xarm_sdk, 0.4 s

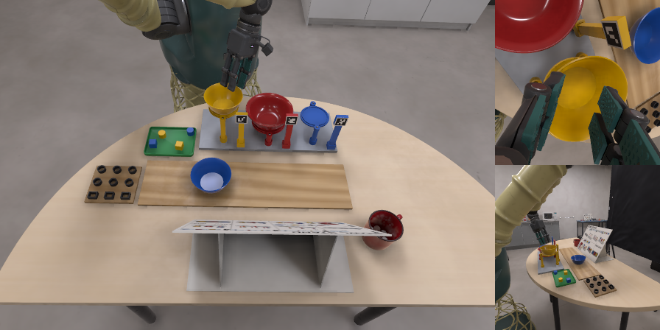R 435 -75 202, 18 -33 -93, 43 -82 38, 38. Camera 1149 -330 827, -53 24 -81, 36 93 4
arm.set_servo_cartesian([434.5, -74.6, 202.0, 158.0, -0.8, 27.6])
arm.set_gripper_position(286)

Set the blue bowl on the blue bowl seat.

arm.set_servo_cartesian([524.4, -121.3, 218.5, 158.1, -0.1, 23.0])
arm.set_gripper_position(309)
